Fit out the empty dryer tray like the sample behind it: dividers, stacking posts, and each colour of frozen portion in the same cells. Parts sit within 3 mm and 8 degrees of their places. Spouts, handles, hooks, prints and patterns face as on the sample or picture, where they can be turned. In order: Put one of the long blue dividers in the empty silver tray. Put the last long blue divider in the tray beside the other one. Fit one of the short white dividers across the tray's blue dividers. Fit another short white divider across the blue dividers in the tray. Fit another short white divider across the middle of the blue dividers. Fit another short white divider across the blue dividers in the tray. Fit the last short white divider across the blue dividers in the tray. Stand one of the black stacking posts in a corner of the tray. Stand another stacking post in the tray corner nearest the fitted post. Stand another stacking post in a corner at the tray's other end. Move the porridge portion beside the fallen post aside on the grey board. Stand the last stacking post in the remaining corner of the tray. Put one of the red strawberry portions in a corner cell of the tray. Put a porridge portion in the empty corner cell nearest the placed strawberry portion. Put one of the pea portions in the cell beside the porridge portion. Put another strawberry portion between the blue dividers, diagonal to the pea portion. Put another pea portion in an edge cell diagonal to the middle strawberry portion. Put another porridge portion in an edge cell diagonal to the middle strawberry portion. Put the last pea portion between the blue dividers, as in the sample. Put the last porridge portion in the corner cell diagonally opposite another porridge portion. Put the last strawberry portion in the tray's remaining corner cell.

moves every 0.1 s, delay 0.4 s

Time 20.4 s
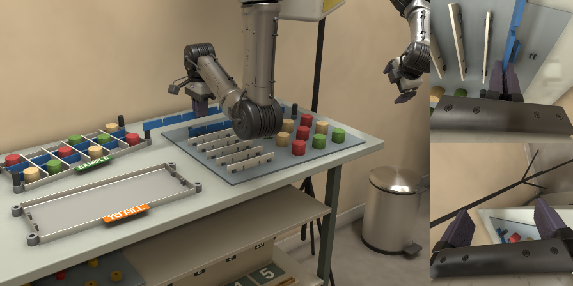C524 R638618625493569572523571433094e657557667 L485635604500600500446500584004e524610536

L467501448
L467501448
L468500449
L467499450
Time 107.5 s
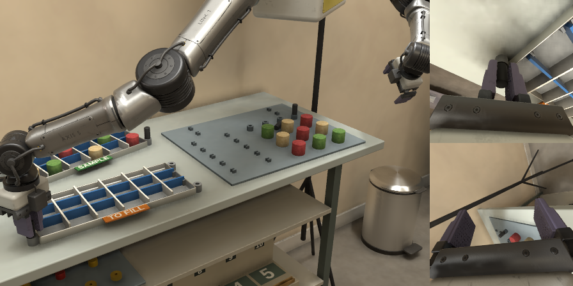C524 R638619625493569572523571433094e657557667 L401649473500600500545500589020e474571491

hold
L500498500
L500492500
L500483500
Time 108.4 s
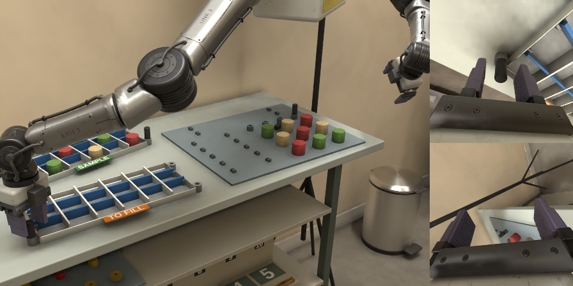C524 R638619625493569572523571434094e657557667 L401645473500600500545500589046e476570488

hold
L500500500
hold
B498498500
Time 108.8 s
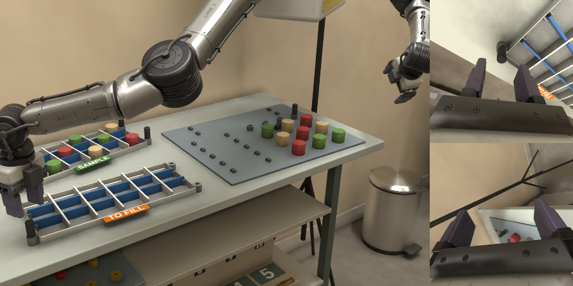C524 R638619625493569572523571433094e657557667 L400634473500600500545500589046e479565482

B494491500
B490482500
B490481500
B494489500
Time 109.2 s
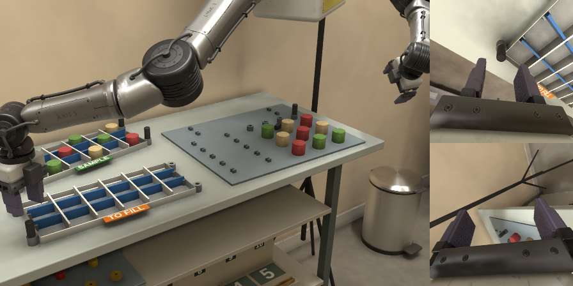C524 R638619625493569572522571433094e658557667 L401633473500600500545500589046e479565482

hold
hold
hold
hold
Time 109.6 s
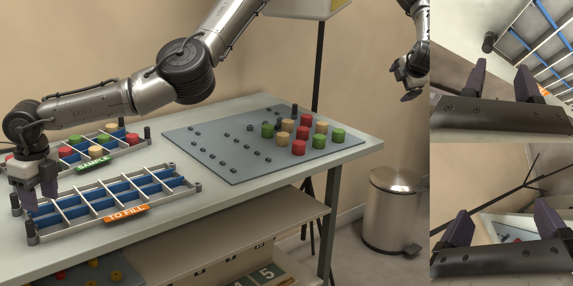C524 R646618631494569572523571434094e664557671 L408634479500600500545500589046e485565487

hold
hold
hold
Le498493496
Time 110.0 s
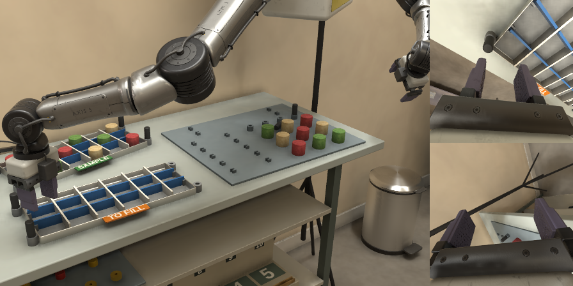C524 R644619630493569572523571433094e664557671 L407634478500600500545500589046e485565486

Le496486493
Le495484493
Le495484493
Le494484494
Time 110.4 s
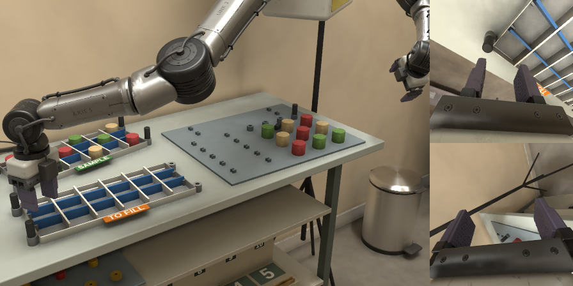C524 R644619630493569572523571433094e664557671 L407634478500600500545500589046e485565486

Le494485495
Le494486496
Le494486497
L503500503500500500488
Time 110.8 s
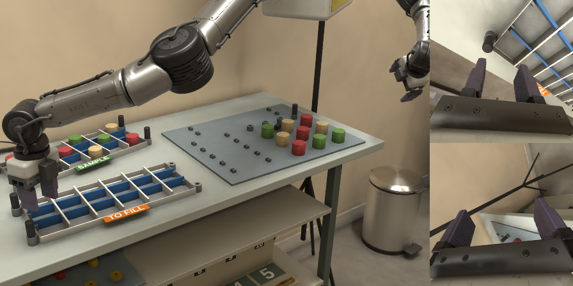C524 R644619630493569572523571433094e664557671 L407634477500600500545500589046e483558483

L509500510
L519501520
L529501531
L537501540
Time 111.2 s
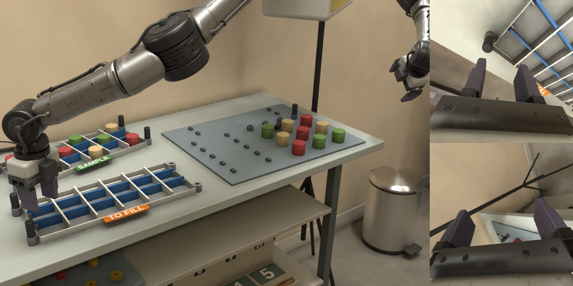C524 R644619630493569572523571433094e664557671 L407633478500600500545500589046e480552482

L542501546
L544501548
L544501548
L544501549
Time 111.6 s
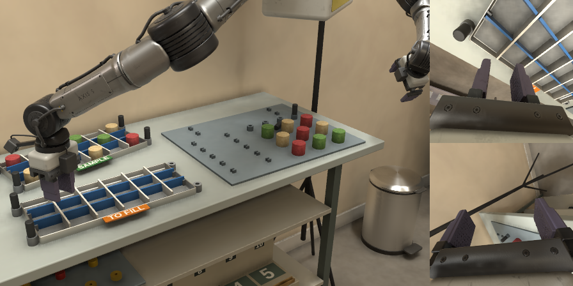C524 R644619630493569572523571433094e664557671 L419634490500600499545501589034e485543475

L544501549
L544502548
L543501548
L544501548
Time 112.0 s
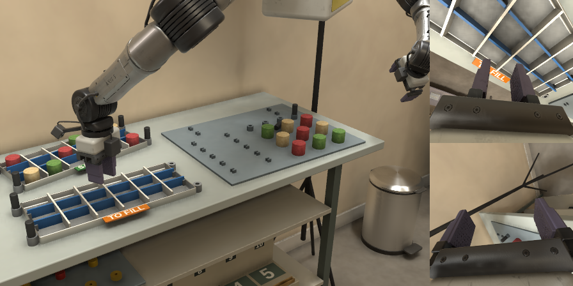C524 R644619630493569572523571433094e664557671 L436634508500600499545501589034e486536472

L544501548
L543502548
L543501548
L543501547
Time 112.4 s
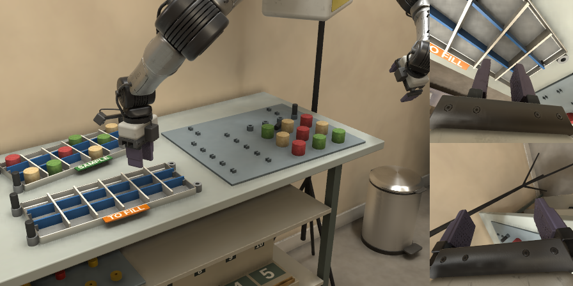C524 R644619630493569572523571433094e664557671 L455635529500600499545501589034e488539472

L544501547
L544502548
L543502548
L543501548
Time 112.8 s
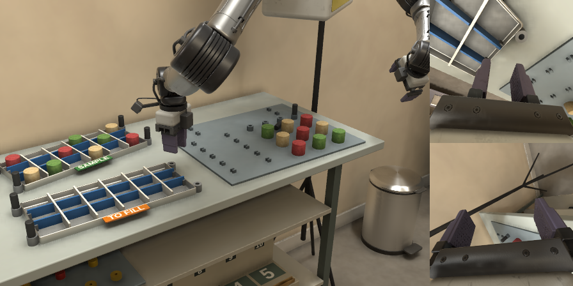C524 R644619630493569572523571434094e664557671 L474635550500600500545500589034e494556476

L544501548
L544501547
L544501547
L543501547e524532549
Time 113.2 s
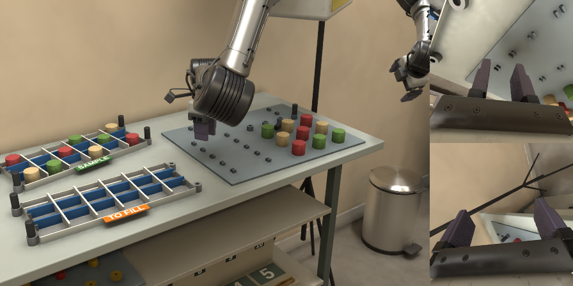C524 R644619630493569572523571434094e664557671 L494636571500600500545500589034e503578488

L543502548e524527550
L543501548e526523551
L544501547e528519550
L544501547e529514550
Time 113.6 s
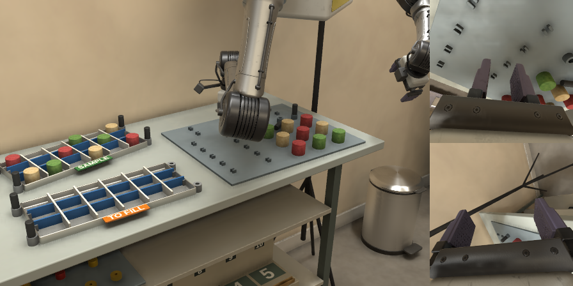C524 R644619630493569572523571434094e664557671 L513636591500600500545500589034e514597507

L544501548e529509550
L544501548e528505549
L543501547e528502548
L542501545e527499546
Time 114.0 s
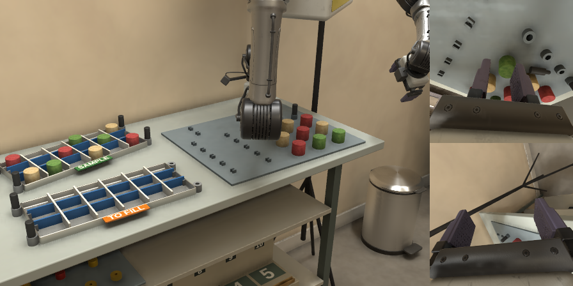C524 R644619630493569572523571434094e664557671 L532637612500600499545501589034e526607530

L541500543e526495543
L534500537e522493537
L524500527e511495527
L514501515e501497517
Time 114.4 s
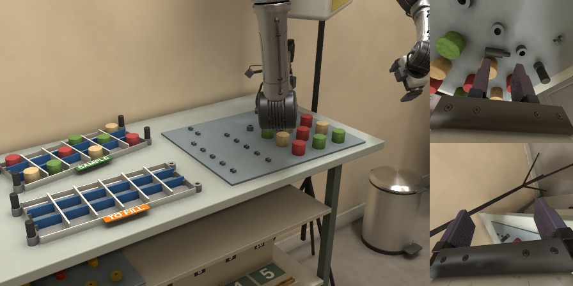C524 R644619630493569572523571434094e664557671 L552637633500600499545501589034e538610552

L505500506
L501500501
hold
hold
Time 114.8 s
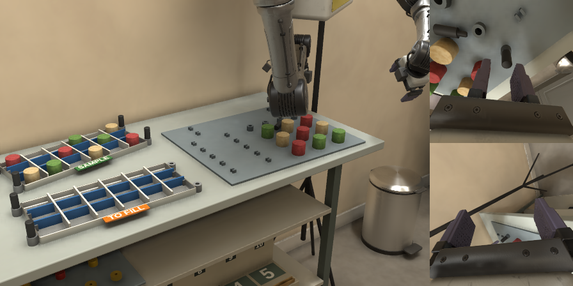C524 R644619630493569572523571434094e664557671 L565637647500600500545501589034e547608568

L499505500500500500492
L498511501
L498517501
L499521500
L500519500
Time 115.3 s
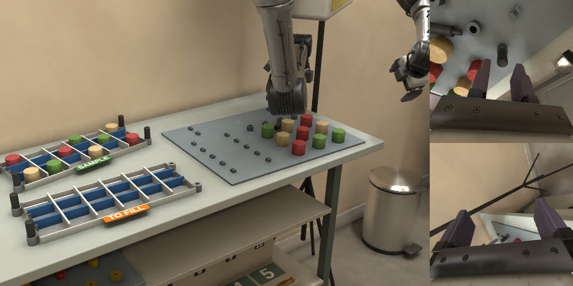C524 R644619630493569572523571433094e664557671 L566638648500600500545500589034e547607570

L500513500
L500506500
L500502500
hold
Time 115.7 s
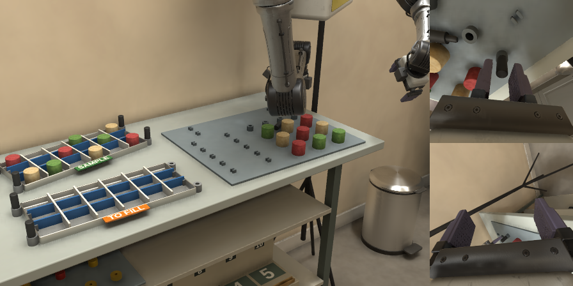C524 R644619630493569572523571433094e664557671 L565644648500600499545501589026e546608569

L500500500
L500500500501500500474
hold
L500500500500500500500
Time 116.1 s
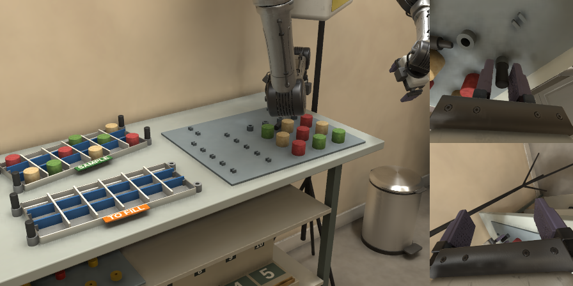C524 R644619630493569572523571433094e664557671 L565648648500600500545500589026e546608569

L500500500
hold
hold
L500499500
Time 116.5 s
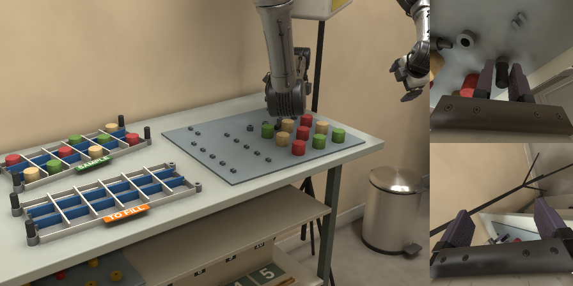C524 R644619630493569572523571433094e664557671 L565648648500600500545500589026e546608568

L500492500
L499482499
L497470497e498501501
L492464491
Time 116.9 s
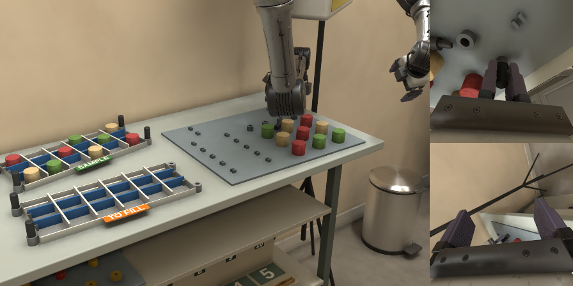C524 R644619630493569572523571433094e664557671 L565648648500600500545500589017e546608569

L477474479
L463488465
L455496458
L454499457e469504458
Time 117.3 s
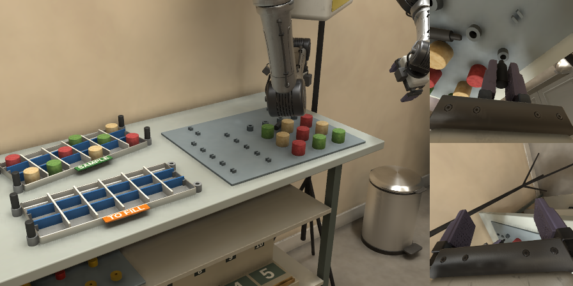C524 R644619630493569572523571433094e664557671 L564638647500600501545499589017e546608569

L455500459e468501458
L455500459e471497457
L456500458e472494456
L456501458e472491455
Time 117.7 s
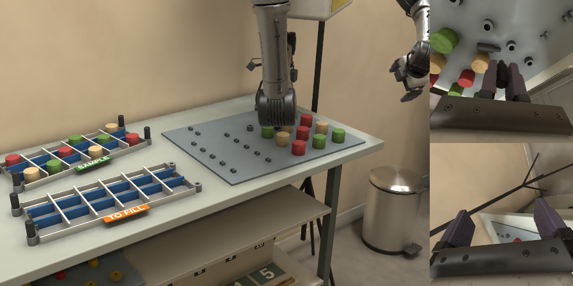C524 R644619630493569572523571433094e664557671 L548633632500600501545499589017e539610557

L456501459e473487455
L456500459e473483455
L456500458
L456500458
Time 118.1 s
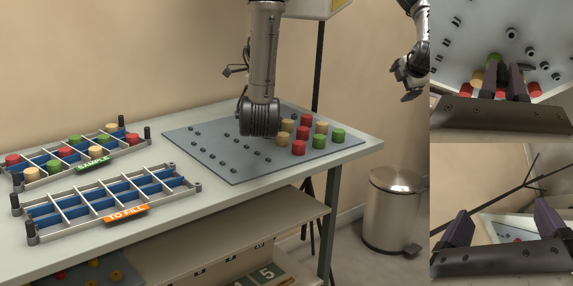C524 R644619630493569572523571433094e664557671 L529633614500600501545499589017e525609538

L456500459
L456500459
L456501459
L456501459
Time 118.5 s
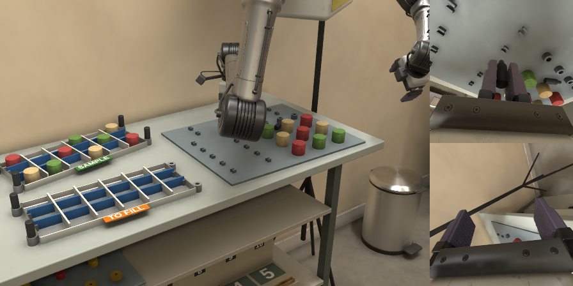C524 R644619630493569572523571433094e664557671 L509633596500600500545500589017e514602518

L457503459
L458506460
L461513463
L467519469
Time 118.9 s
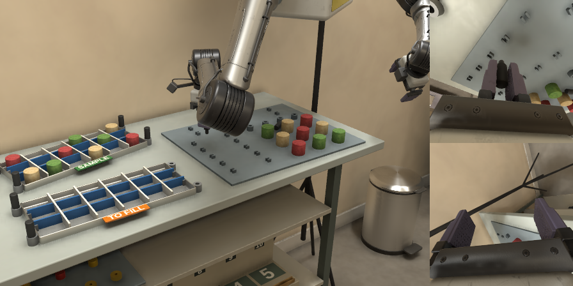C524 R644619630493569572523571433094e664557671 L490633578500600500545500589017e504589499

L480521481
L492518492
L498511498
hold
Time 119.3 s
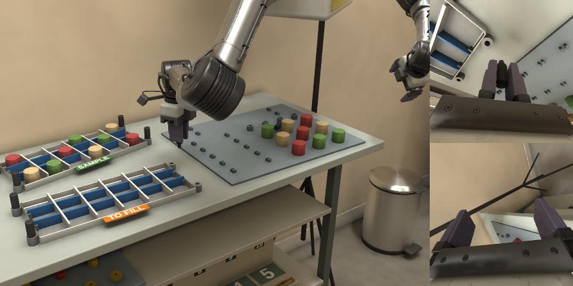C524 R644619630493569572523571433094e664557671 L472637562500600500545500589017e497574487

hold
hold
L501501500
L501502500
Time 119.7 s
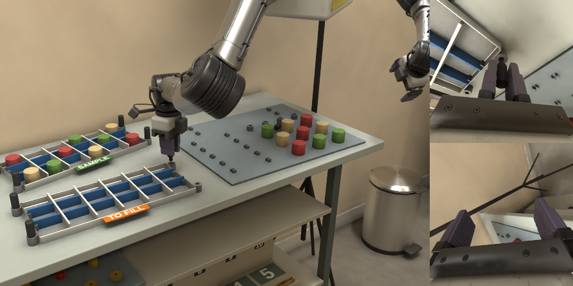C524 R644619630493569572523571433094e664557671 L468643558500600500545500589017e497573485

L501504500
L500505500
L500506500
L500505500
L500505501
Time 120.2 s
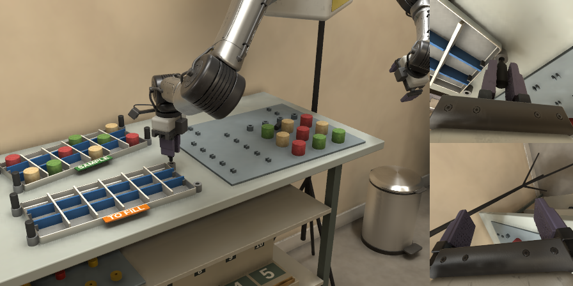C524 R644619630493569572523571433094e664557671 L468644558500600500545500589017e497573485

L500505500
L500505500
L500505500
L500505500
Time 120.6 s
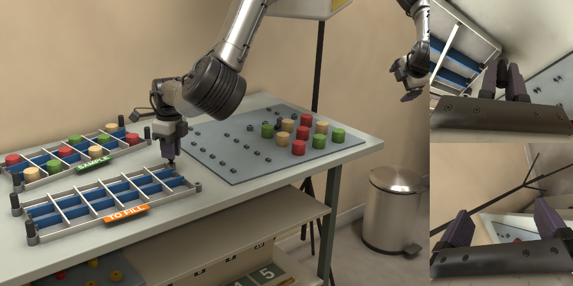C524 R644619630493569572523571433094e664557671 L468646558500600500545500589017e498574486

hold
L500501500
hold
hold
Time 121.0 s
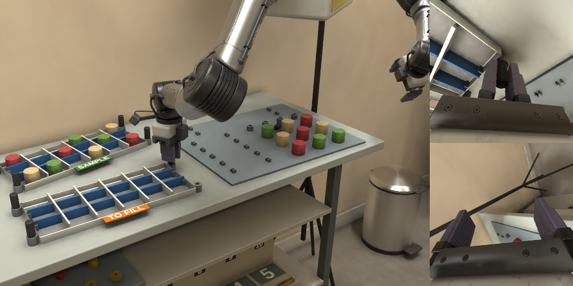C524 R644619630493569572523571433094e664557671 L468648558500600500545500589017e498575487

L500500500500500500529
hold
hold
hold
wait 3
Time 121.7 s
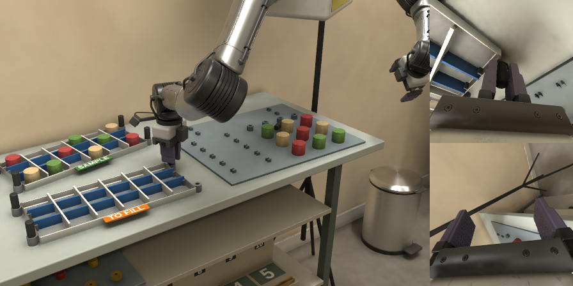C524 R644619630493569572523571433094e664557671 L468649558500600500545500589017e499575487

hold
L500495500
L500487500
L505478504
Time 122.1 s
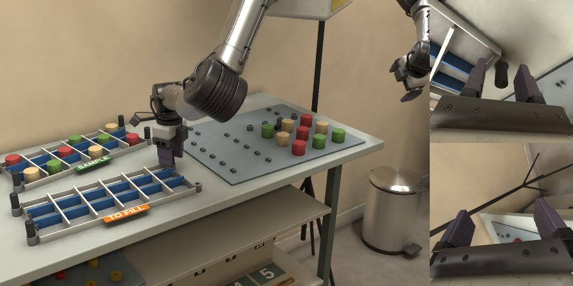C524 R644619630493569572523571433094e664557671 L468649558500600500545500589046e499575487

L515472511e496494497
L530476521
L543487531
L552496538
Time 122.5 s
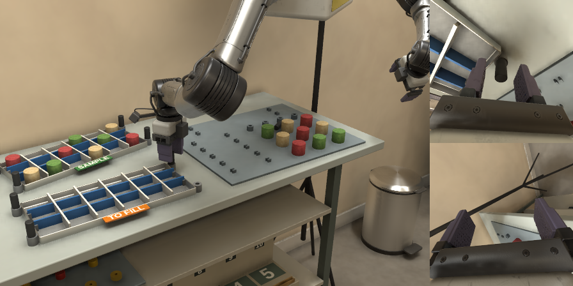C524 R644619630493569572523571433094e664557671 L468645558500600500545500589046e498574486

L553499540
L552500539
L552500538
L552500538
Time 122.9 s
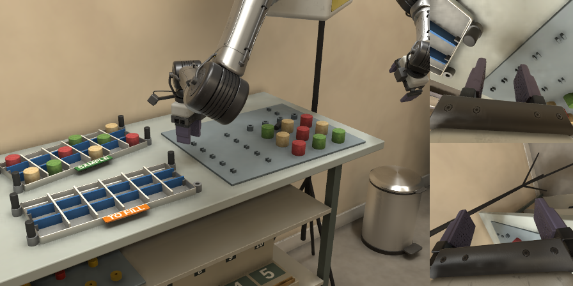C524 R644619630493569572523571433094e664557671 L483637568500600500545500589046e500577488

L552500538
L552500538e530525540
L553500539e531522541
L552500539e533518542
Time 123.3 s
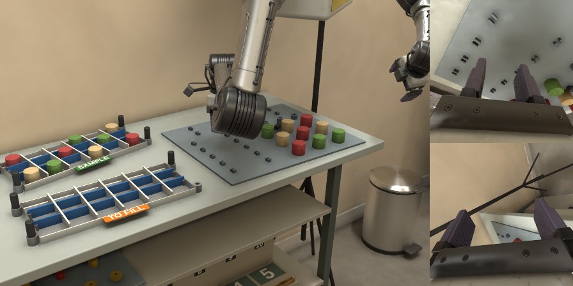C524 R644619630493569572523571433094e664557671 L506637585500600500545500589046e511593502

L552501538e534513541
L551503536e533509539
L548505534e531506536
L538508528e524503528
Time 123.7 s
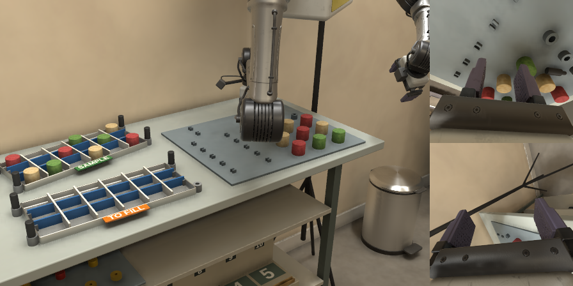C524 R644619630493569572523571434094e664557671 L529637602500600500545500589046e525604519

L525511519e514500517
L512510508
L504505502
hold
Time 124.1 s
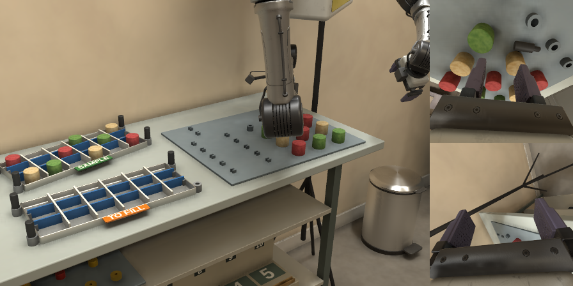C524 R644619630493569572523571434094e664557671 L553639619499600500545500589046e542609539

hold
hold
L499506500
L499512500
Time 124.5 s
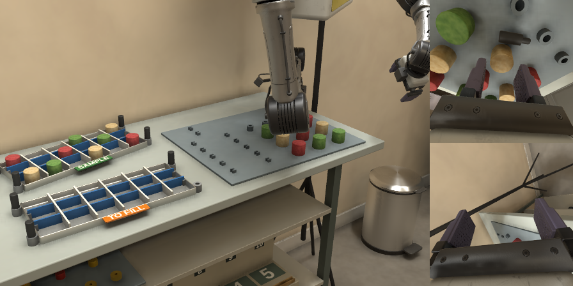C524 R644619630493569572523571433094e664557671 L556642621500600500545500589046e544608541

L499515500
L500514500
L500508500
hold
L500500500
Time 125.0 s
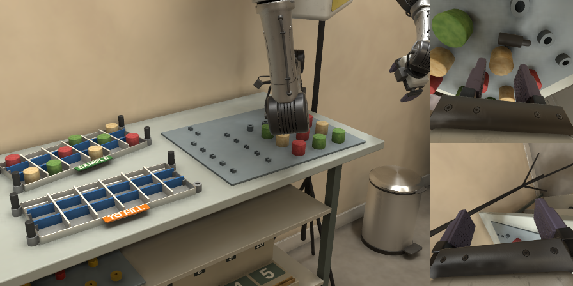C524 R644619630493569572523571433094e664557671 L556644621500600500545500589046e544608541

hold
L500500500500500500489
hold
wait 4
L500499500500500500496
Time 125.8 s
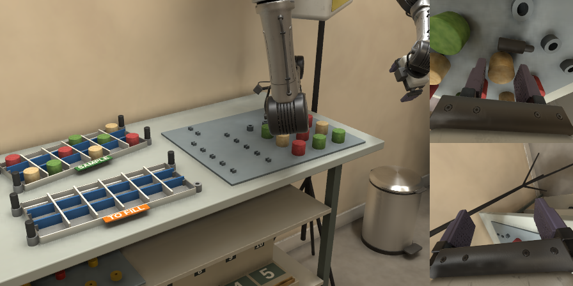C524 R644619630493569572523571433094e664557671 L556648621500600500545500589046e543608540

L500492499
L498483498500498500500
L493476494500490500500
L488474488500482500500
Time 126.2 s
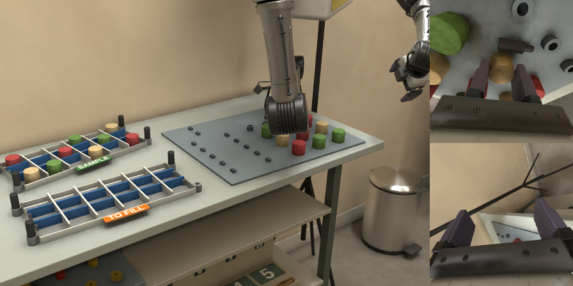C524 R644619630493569572523571433094e664557671 L556648621500600500545500589037e543608540

L485480483500476500500e511496485
L482487482500473500500
L481493482499472500500
L482496481499472500500
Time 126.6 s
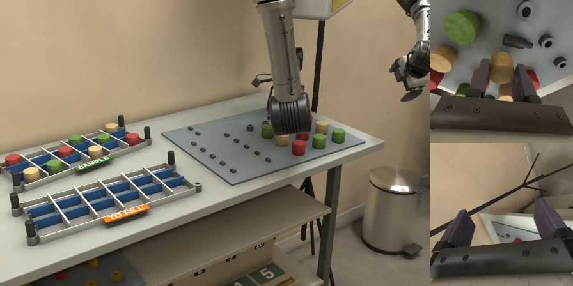C524 R644619630493569572523571434094e664557671 L554640619500600500536500593037e545608539

L482499481500473501500
L480501480500473501500e512491483
L477502478500472500500e510491483
L477506477500474500500e509491483
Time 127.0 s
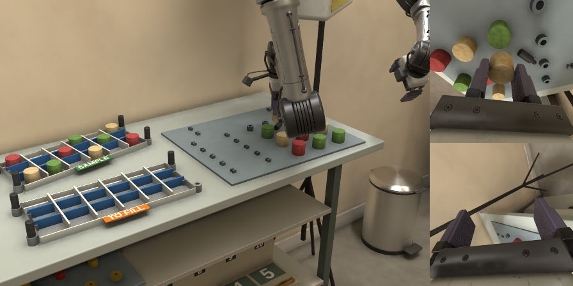C524 R644619630493569572523571433094e664557671 L545634610501600500490500600037e553605530

L482519482500483500500e504493485
L488530489500492501500e498496488
L495529495e496499493
L499521498500500500500
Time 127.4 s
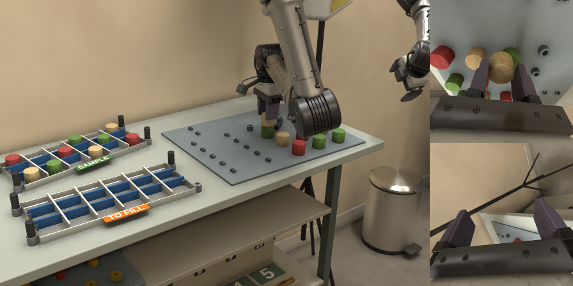C524 R644619630493569572523571433094e664557671 L536635602500600500455500589037e557602525

L500510500
hold
hold
L500500500500500500510
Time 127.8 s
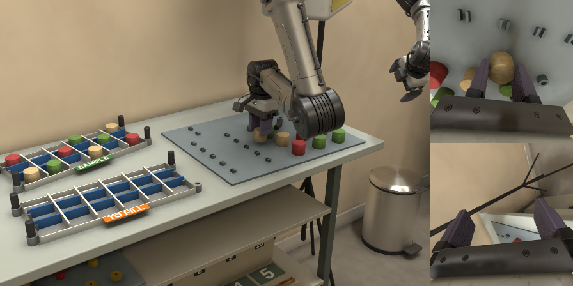C524 R644619630493569572523571433094e664557671 L532647598500600500445500584037e557600519

L500500500500500500509
hold
hold
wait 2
L500496500
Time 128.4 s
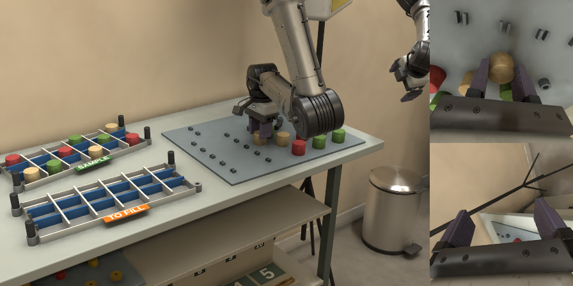C524 R644619630493569572523571433094e664557671 L532648598500600500445500584041e556600520

L500488500
L505484509500496500500
L514485525500488500500
L522490537500481500500e530501540
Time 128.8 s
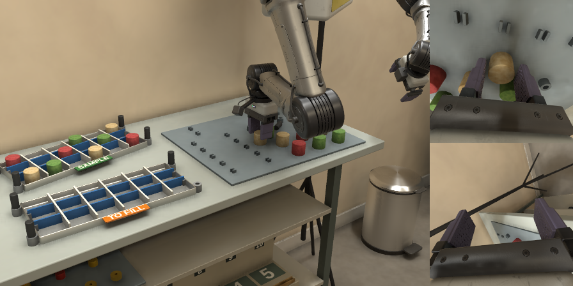C524 R644619630493569572523571433094e664557671 L532648598500600500445500584046e556600520

L524495541500476500500e532497543
L522499539500474500500e532493543
L522501539500475500500e530491542
L520503534500481500500
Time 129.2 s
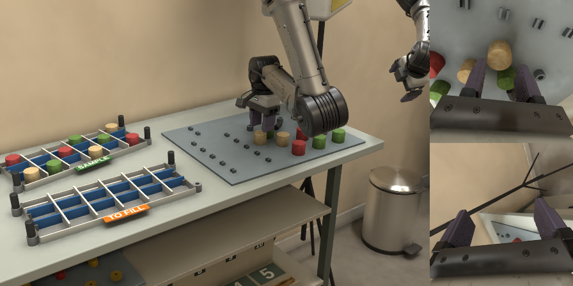C524 R644619629493569572523571433094e664557671 L535642602500600500439500579046e561600525

L514504525500490500500e509497521
L507504513500496500500e497502509
L502502505e496503502
hold
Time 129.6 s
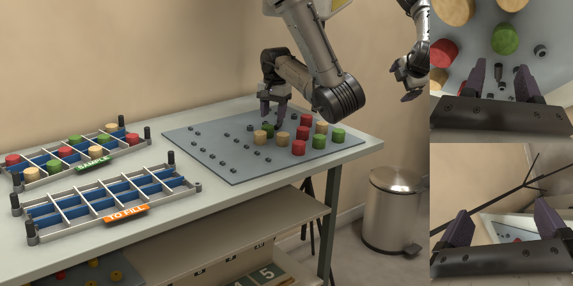C524 R644619630493569572523571434094e664557671 L545641620500600500414500551046e575598544

hold
hold
L500500499500500500484
hold
